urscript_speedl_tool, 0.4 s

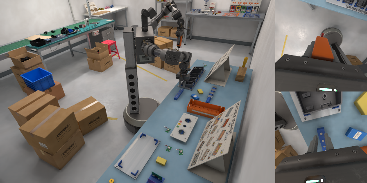R 348 870 1294, 0 100 0, 84 0 -54, 24. L 414 653 1833, 0 100 -1, -54 -1 -84, 42. Base. Camera 931, -3 57 82, 100 6 0

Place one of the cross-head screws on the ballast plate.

speedl(in_tool([-0.001, -0.001, 0.060, 0.00, 0.00, 0.00]), a=5) # right
rq_move(200) # right
speedl(in_tool([0.000, 0.000, 0.000, 0.00, 0.00, 0.00]), a=5) # left
rq_move(181) # left
set_base([0.000, 0.000, 0.000])
